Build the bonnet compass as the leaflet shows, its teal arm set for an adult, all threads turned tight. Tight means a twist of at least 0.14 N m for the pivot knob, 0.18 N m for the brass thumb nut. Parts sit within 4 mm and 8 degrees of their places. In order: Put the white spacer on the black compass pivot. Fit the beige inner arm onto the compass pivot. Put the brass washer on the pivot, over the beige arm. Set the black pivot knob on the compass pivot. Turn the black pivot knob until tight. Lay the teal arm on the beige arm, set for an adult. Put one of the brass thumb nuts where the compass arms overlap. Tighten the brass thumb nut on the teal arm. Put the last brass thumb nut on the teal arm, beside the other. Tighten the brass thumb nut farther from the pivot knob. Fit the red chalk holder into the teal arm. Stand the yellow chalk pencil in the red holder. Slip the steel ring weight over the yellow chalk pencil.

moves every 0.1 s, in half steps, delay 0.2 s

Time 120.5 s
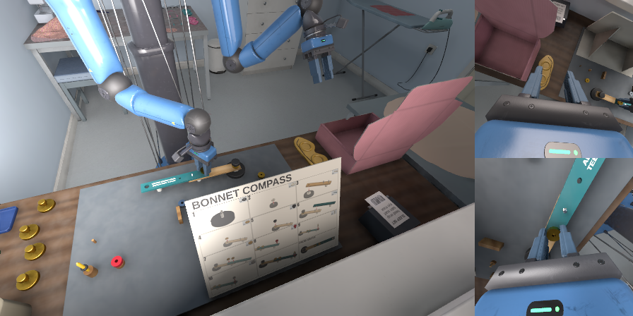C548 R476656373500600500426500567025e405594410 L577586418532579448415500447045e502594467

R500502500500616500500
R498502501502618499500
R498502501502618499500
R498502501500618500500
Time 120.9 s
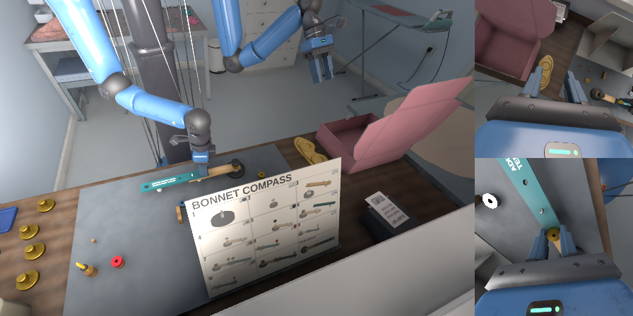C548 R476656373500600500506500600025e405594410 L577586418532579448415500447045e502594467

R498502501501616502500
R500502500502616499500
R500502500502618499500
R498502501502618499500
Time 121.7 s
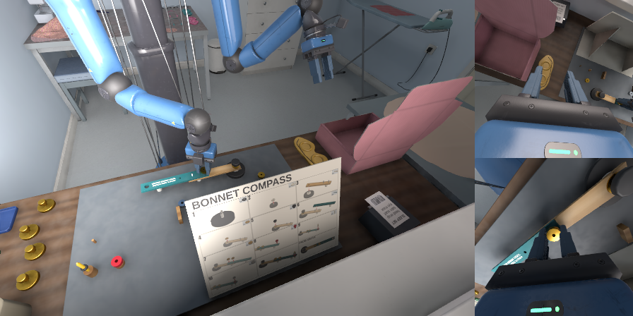C548 R476656373500600500592500462025e405594410 L577586418532579448415500447045e502594467

R500502500500618500500
R500502500500618500500
R500502500500618500500
R500502500500608500510
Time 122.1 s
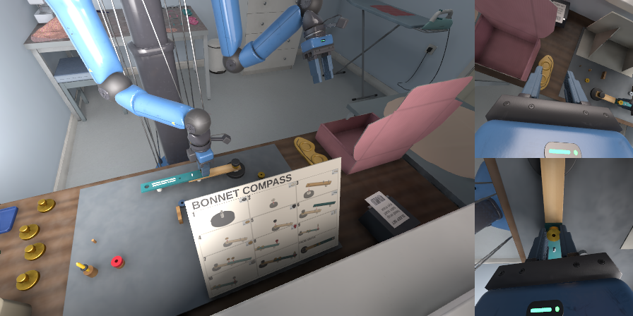C548 R476656373500600500539500408025e405594410 L577586418532579448415500447045e502594467

R500502500500568500507
R500500500
R500500500
R500500500500492500500
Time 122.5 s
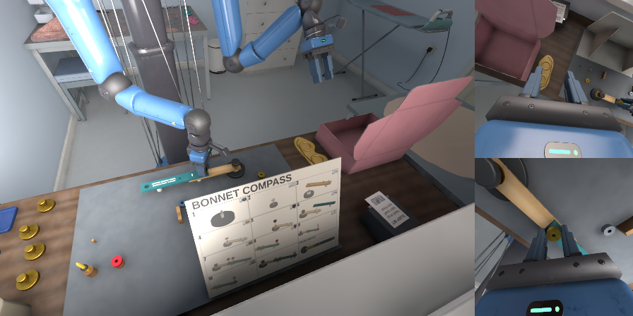C548 R476656373500600500476500403035e405594410 L577586418532579448415500447045e502594467

R500498500500450500500
R500498500499406498500
R500498500499386498500
R500500500500384500500
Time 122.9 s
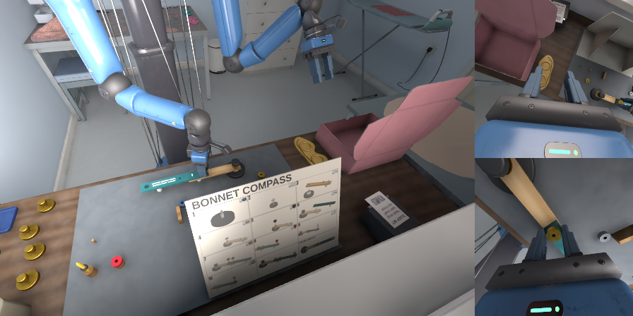C548 R476656373500600500502500400032e405594410 L577586418532579448415500447045e502594467

R500500500500384500500
R500500500500382500500
R500498500500382500500
R500498500500384500500
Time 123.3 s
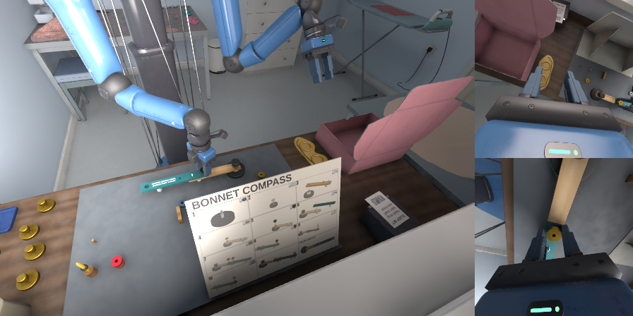C548 R476656373501600500579499439032e405594410 L577586418532579448415500447045e502594467

R500500500498382501500
R500500500498382501500
R500500500500384500500
R500500500500384500500
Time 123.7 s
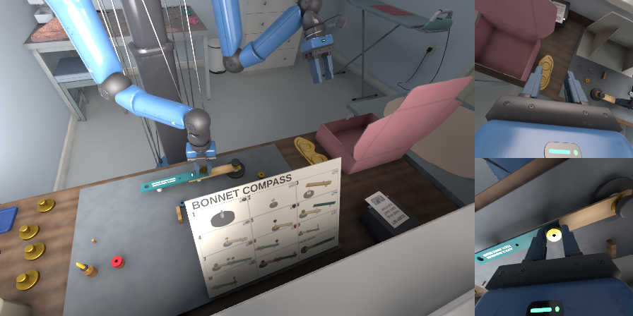C548 R476656373500600500597500524032e405594410 L577586418532579448415500447045e502594467

R498500501500382500500
R498500501500382500500
R500498500500384500500
R500498500500384500500
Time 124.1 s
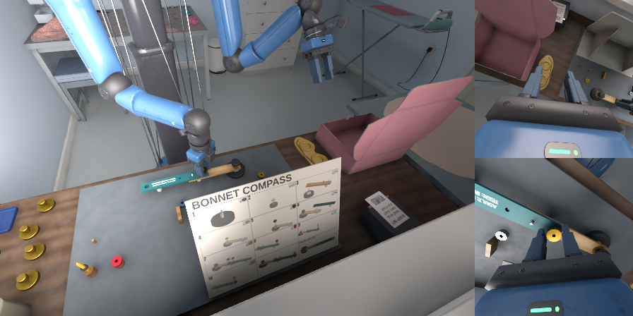C548 R476656373500600500542500591032e405594410 L577586418532579448415500447045e502594467

R500500500500382500500
R500500500498382501500
R500500500499382498500
R500500500500384500500
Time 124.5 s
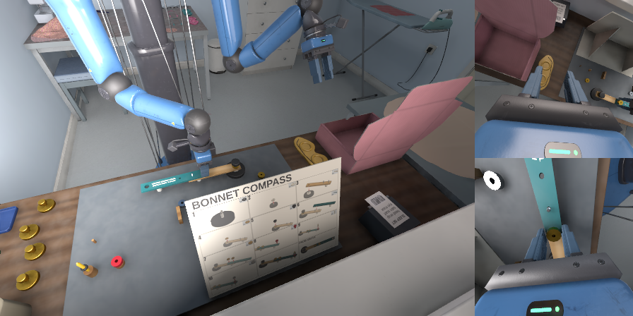C548 R476656373500600500456500590032e405594410 L577586418532579448415500447045e502594467

R500500500500384500500
R500498500500382500500
R500500500499382498500
R500500500499384498500
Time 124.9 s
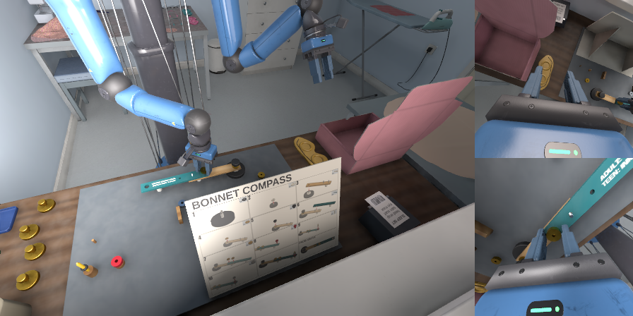C548 R476656373500600500401500511032e405594410 L577586418532579448415500447045e502594467

R500500500500382500500
R500498500498390501489
R500500500500432500500
R498500501500478500500
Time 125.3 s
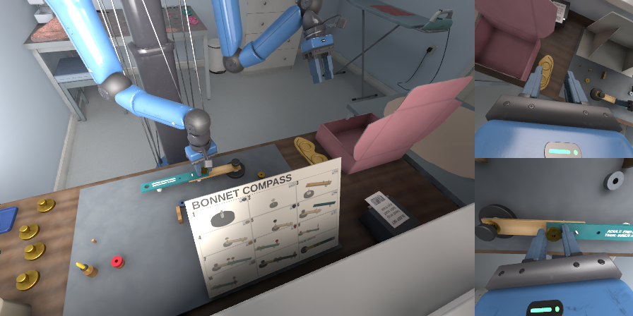C548 R476656373500600500422500438032e405594410 L577586418532579448415500447045e502594467

R500500500
hold
hold
R500500500500500500492
hold
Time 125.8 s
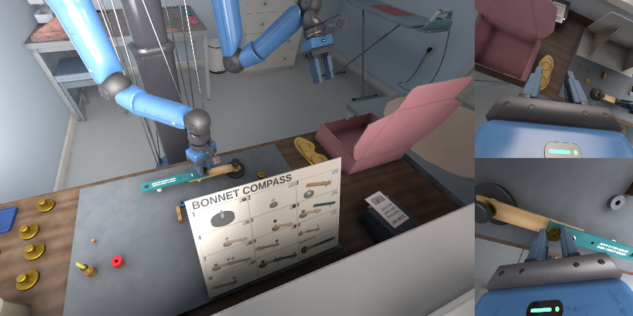C548 R476656373500600500435500424027e405594410 L577586418532579448415500447045e502594467

hold
R500500500500550500500
R500502500500600500500
R500502500500616500500
R500502500500616500500
R500502500500616500500
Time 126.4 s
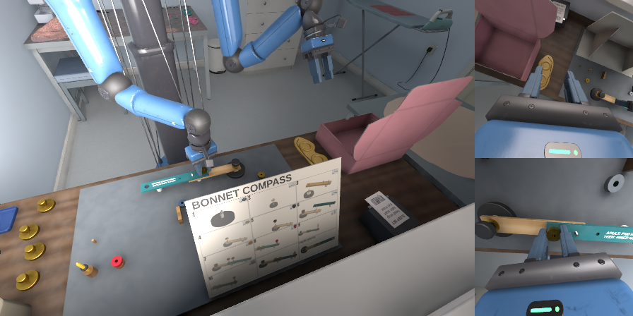C548 R476656373500600500412500453027e405594410 L577586418532579448415500447045e502594467

R500502500502616499500
R500502500502618499500
R500502500500618500500
R500502500500616500500
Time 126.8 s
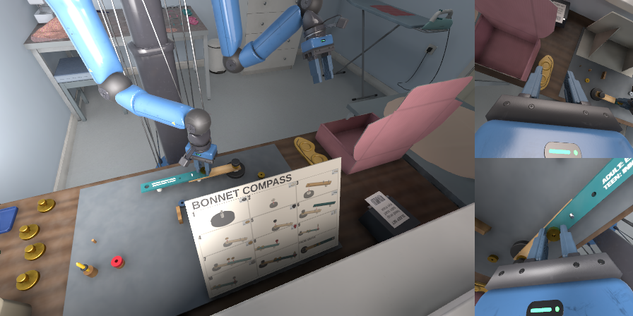C548 R476656373500600500408500539027e405594410 L577586418532579448415500447045e502594467

R500502500500618500500
R500502500500618500500
R500502500500618500500
R500502500500616500500
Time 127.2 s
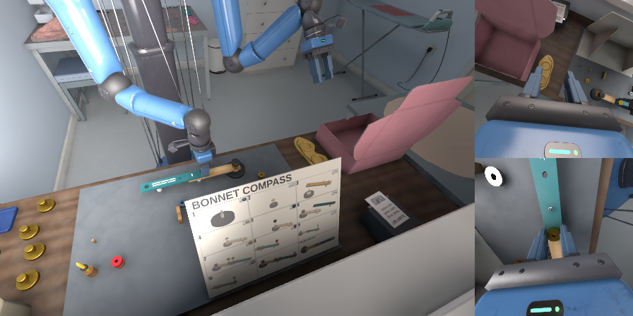C548 R476656373500600500473500596027e405594410 L577586418532579448415500447045e502594467

R500502500502616499500
R500502500502618499500
R500502500500618500500
R498502501500616500500
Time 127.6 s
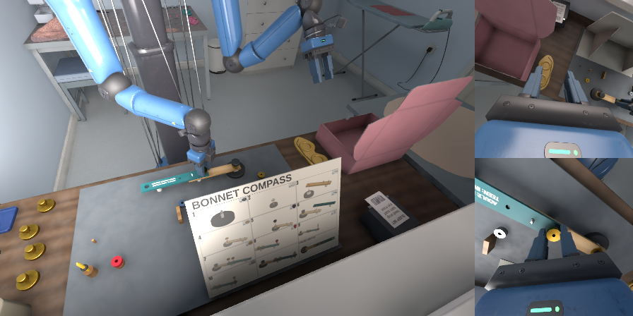C548 R476656373500600500558500582027e405594410 L577586418532579448415500447045e502594467

R498502501502618499500
R500502500502618499500
R500502500502616499500
R500502500500616500500
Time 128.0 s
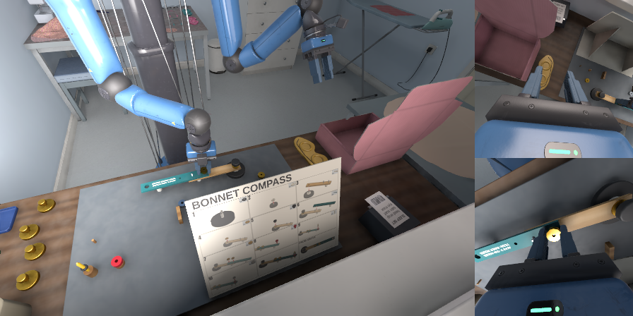C548 R476656373500600500600500506027e405594410 L577586418532579448415500447045e502594467

R500502500500618500500
R500502500500618500500
R500502500500618500500
R500502500500618500500
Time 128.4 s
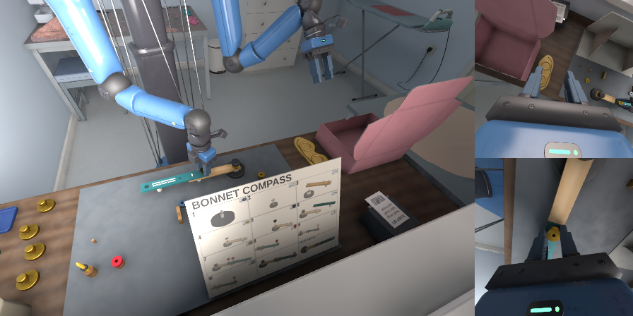C548 R476656373500600500567500426027e405594410 L577586418532579448415500447045e502594467

R500502500500608500510
R500502500500568500505
hold
R500500500
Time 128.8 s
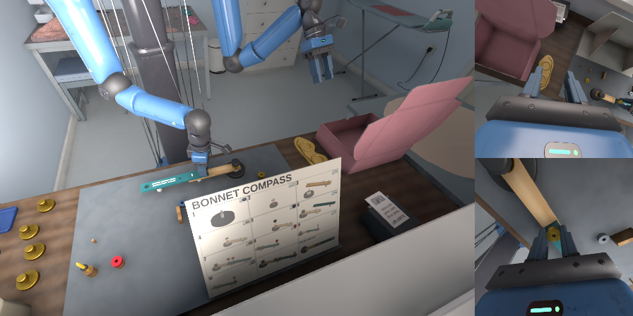C548 R476656373500600500487500401027e405594410 L577586418532579448415500447045e502594467

hold
R500500500499500498500
R500500500499492498500
R498498501500450500500
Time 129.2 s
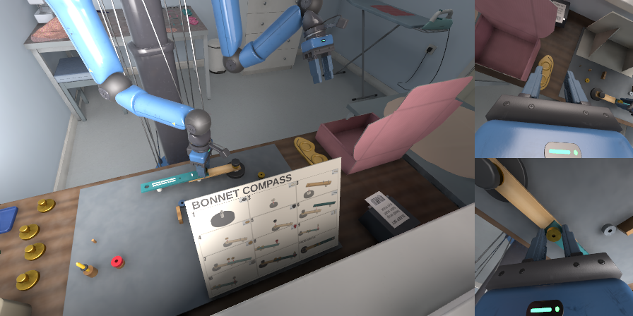C548 R476657373500600500476500403032e405594410 L577586418532579448415500447045e502594467

R500498500500406500500
R500500500500388500500
R500500500500384500500
R500500500500382500500
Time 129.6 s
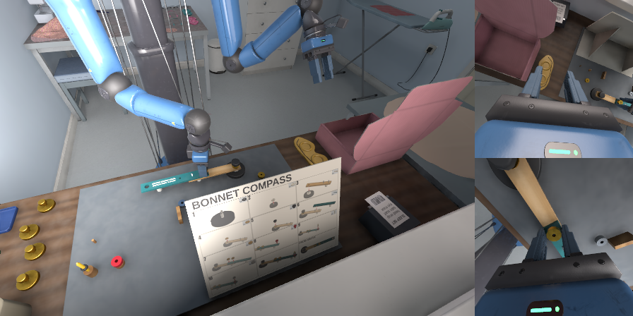C548 R476656373500600500513500401032e405594410 L577586418532579448415500447045e502594467

R500498500500382500500
R500498500500384500500
R500500500500384500500
R500500500498382501500
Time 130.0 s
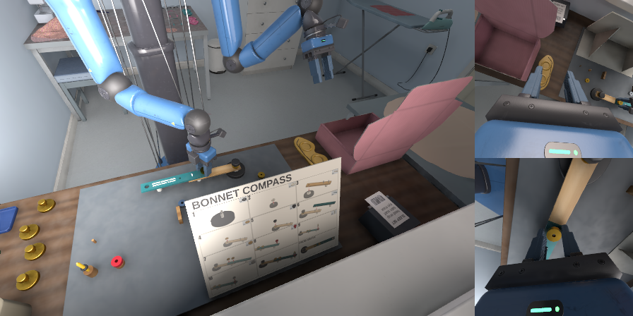C548 R476656373501600500591499458032e405594410 L577586418532579448415500447045e502594467

R500500500498382501500
R500500500500382500500
R500500500500382500500
R500498500500384500500
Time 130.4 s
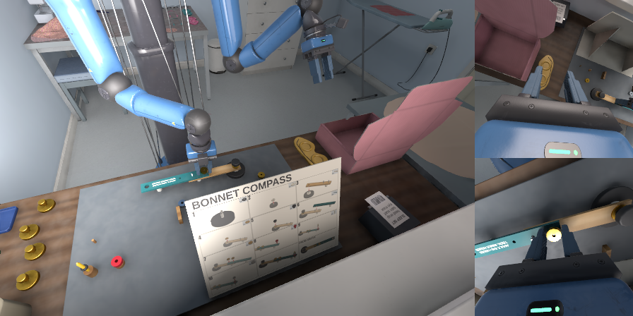C548 R476657373500600500590500544032e405594410 L577586418532579448415500447045e502594467

R500498500500384500500
R500500500500382500500
R500500500500382500500
R500500500500384500500
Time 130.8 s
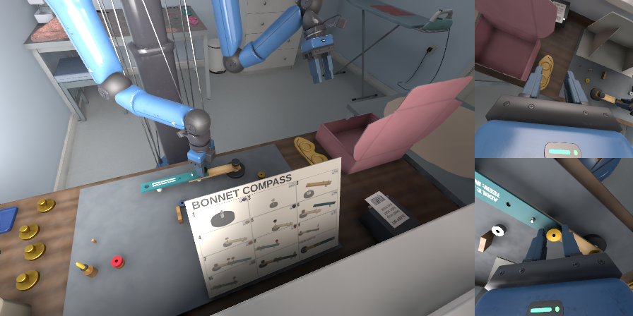C548 R476656373500600500533500595032e405594410 L577586418532579448415500447045e502594467

R498500501500384500500
R498500501499382498500
R500500500499382498500
R500498500498384501500
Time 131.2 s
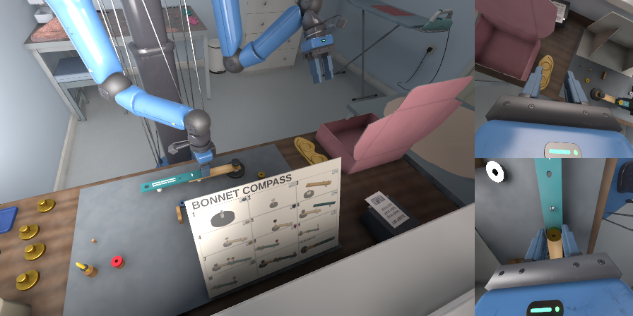C548 R476657373500600500447500585032e405594410 L577586418532579448415500447045e502594467

R500498500498384501500
R500500500500382500500
R500500500500382500500
R500500500500384500500
